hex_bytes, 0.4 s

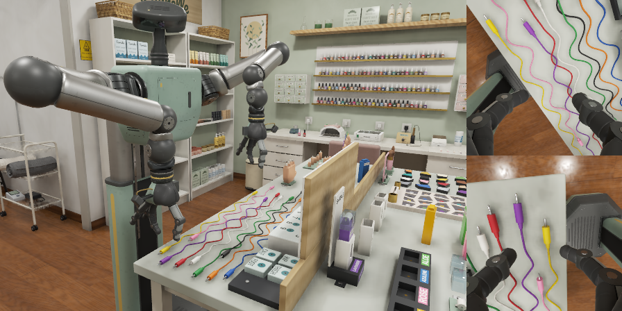R -185 408 822, 1 100 0, -84 1 54, 50, tips 0 -42 145, 23 102 129, 0 26 147, -23 102 129. L 86 291 1166, 0 100 -1, 42 -1 -91, 51, tips 0 42 145, 23 -103 129, 0 -26 147, -23 -103 129. Base. Camera 1323, 0 23 97, 100 -1 0

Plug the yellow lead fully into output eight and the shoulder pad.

7AF875869800800800C968008A18018008008008007D7801800800800999542AF87F97F7495C9A80075D800800800800800829801800800800800800800
